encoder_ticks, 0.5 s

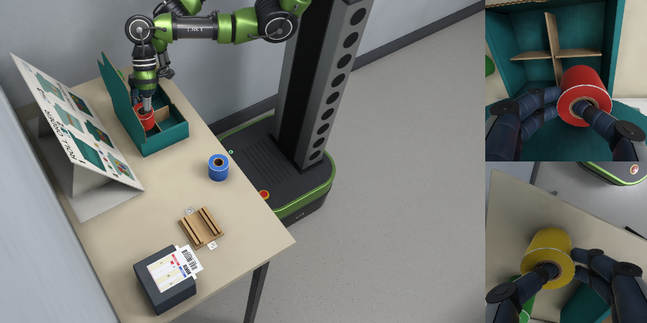R joints -18 -8 91 -40 -69 -88, 459 -164 56, 15 9 -98, -50 87 0, 10, tips 0 -14 144, 12 13 146, -12 13 146. L joints -26 21 72 -35 -93 -72, 589 33 144, 15 -14 -98, 17 98 -12, 10, tips 0 13 145, 12 -14 146, -12 -13 147. Torso joints 829. Base. Camera 879 905 1152, -35 -46 -82, -84 54 6
1845,1961,3081,1591,1262,1045,10,0,-14,144,12,13,146,-12,13,146,1752,2285,2863,1654,987,1234,10,0,13,145,12,-14,146,-12,-13,147,829,0,0,2048

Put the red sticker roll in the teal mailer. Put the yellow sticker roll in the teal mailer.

1844,1961,3081,1591,1261,1045,0,0,0,138,12,2,142,-12,2,142,1760,2298,2761,1666,1066,1277,0,0,-2,138,12,-2,142,-12,-1,141,829,0,0,2048
